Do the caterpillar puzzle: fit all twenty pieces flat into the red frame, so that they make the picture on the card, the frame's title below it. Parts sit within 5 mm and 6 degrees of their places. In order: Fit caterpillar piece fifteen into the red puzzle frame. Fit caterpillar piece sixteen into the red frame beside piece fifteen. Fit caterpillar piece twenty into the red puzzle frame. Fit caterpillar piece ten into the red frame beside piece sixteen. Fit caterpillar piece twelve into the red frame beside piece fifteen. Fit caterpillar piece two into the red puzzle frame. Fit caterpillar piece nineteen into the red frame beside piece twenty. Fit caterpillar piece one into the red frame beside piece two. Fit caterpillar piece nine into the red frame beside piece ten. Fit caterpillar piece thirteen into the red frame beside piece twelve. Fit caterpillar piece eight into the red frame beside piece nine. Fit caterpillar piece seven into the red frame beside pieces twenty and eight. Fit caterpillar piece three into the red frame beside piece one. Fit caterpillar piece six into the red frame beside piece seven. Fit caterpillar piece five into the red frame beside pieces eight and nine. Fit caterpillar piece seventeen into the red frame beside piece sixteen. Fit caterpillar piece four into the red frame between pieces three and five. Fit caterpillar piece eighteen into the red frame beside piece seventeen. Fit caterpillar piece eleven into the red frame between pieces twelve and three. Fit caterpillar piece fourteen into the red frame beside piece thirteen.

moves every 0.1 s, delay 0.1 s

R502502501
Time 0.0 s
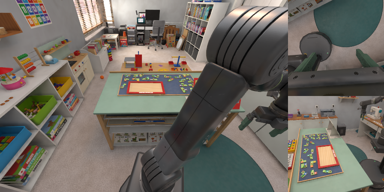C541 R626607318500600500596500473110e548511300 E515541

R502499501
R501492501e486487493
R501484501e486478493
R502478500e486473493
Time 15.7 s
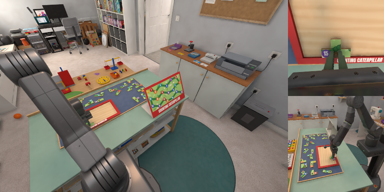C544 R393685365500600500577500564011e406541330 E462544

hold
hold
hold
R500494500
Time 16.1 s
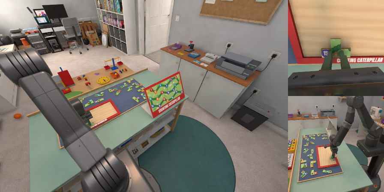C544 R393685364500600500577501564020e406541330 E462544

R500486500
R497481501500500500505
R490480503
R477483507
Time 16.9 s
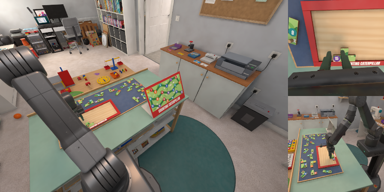C544 R378675370500600499577500564025e405539326 E462544

R437499520500502500500
R438501521
R438502521501501501500
R443504519501501501500
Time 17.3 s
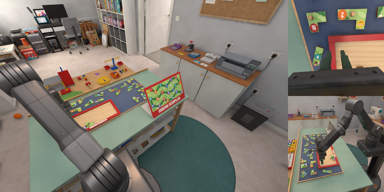C544 R351674379501600499579500562025e393552328 E462544

R452505516
R464507513
R477510508
R489509504500501501500
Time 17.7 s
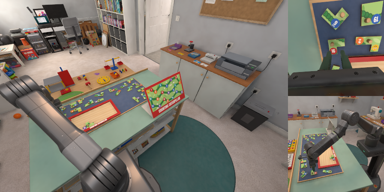C544 R330677386501600500579500561025e384568330 E462544

R496504502
hold
hold
hold
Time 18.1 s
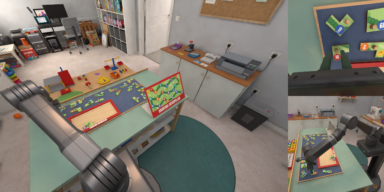C544 R326679388500600500580500560025e382573331 E462544

R502504499
R502509499
R501512500
R501511500
R501509500
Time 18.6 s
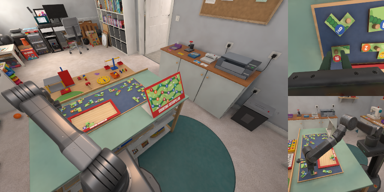C544 R326683387500600500580500560025e381575331 E462544

R501506500
R501503500
hold
hold
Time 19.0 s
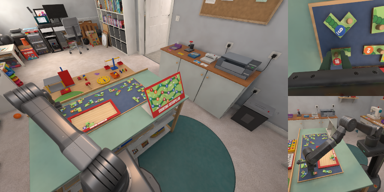C544 R326686388500600500580500560025e381577332 E462544

R501498500500500500475
hold
R501499499
hold
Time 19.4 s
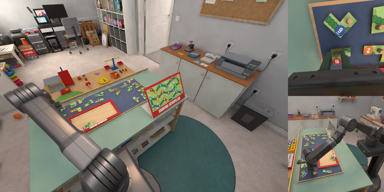C544 R326686388500600500580500560016e381577332 E462544

hold
R501499500
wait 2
R501490500
R502481500
R508475499
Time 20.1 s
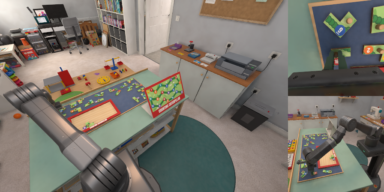C544 R327685387500600500580500560011e381576331 E462544

R516477498
R530482496
R543488495
R554492494500501500500
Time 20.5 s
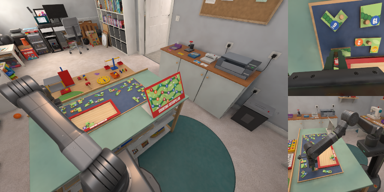C544 R333676387500600500580500560011e386565330 E462544

R560494493
R562497493500501499500
R562499493500502499500
R561501493
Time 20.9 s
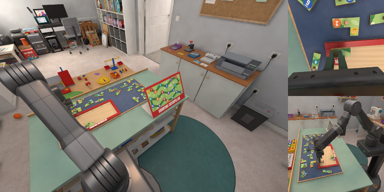C544 R357674384500600500580500559011e397550330 E462544

R560501493
R553503493
R543504494500501500500
R529507496
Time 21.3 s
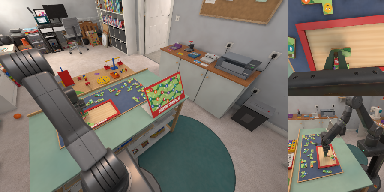C544 R382675381500600500581500558011e408542332 E462544

R518509498
R508511499
R503512499
R500509499
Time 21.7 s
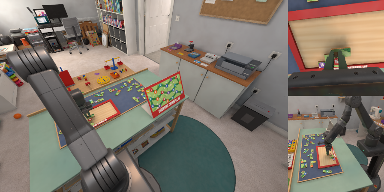C544 R391679380500600500582500558011e410542335 E462544

R500504499
R500501499
hold
hold
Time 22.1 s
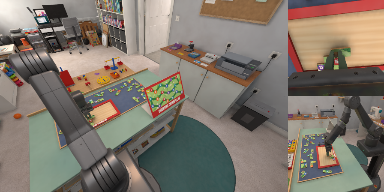C544 R391681380500600500582500558011e409543336 E462544

hold
R501501499
R501503499
R500505499
R500506500
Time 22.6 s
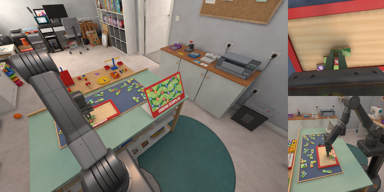C544 R391683380500600500582500558011e409544336 E462544

R500505500
R500503500
R500501499
hold
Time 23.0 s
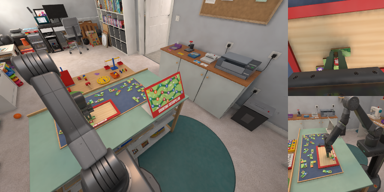C544 R391685380500600500582500558011e408546337 E462544

R501500499
hold
R501500499500500500510
R501500499500500500509
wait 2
R500498500
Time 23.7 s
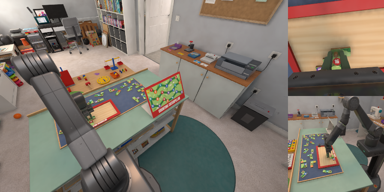C544 R391685380500600500582500558020e408546337 E462544

R500491500
R500483501500500500506
R501479506500501500500
R502480515
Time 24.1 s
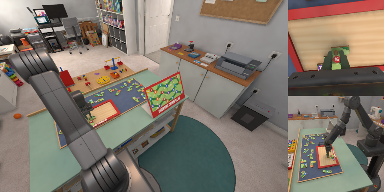C544 R391680381500600500582500558020e409543336 E462544

R502485531500502500500
R503491545500504500500
R503496555500504500500
R504498561500504500500
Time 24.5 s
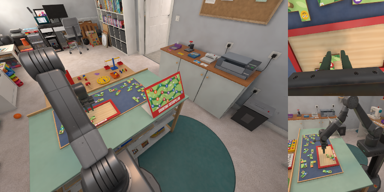C544 R391675396500600500584500554026e413544339 E462544

R504500563500505500500
R504502562501505500500
R503504554501504500500
R503505544501503500500
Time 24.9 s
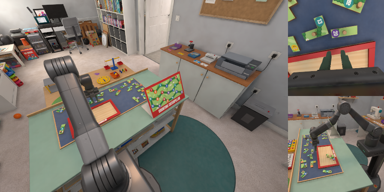C544 R393675422500600499588500548026e416557352 E462544

R502508529501502500500
R501511517
R500507507
R500502502
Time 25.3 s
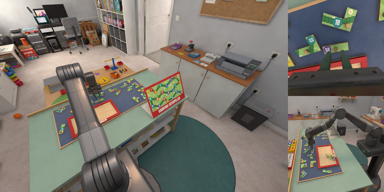C544 R394680434500600500589500546026e416569360 E462544

hold
hold
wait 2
R499499499
hold
